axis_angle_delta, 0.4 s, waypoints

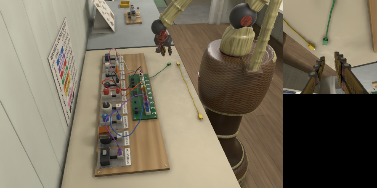R 405 -114 92, -16 -56 -82, 97 -24 -2, 27. Base. Camera 358 1230 807, 12 -78 -62, -99 -15 -1

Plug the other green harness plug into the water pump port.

position: 0.0 -0.2 -1.8; rotation: 0.04 -0.44 -0.90 3.1
base: 0.0 0.0 0.0
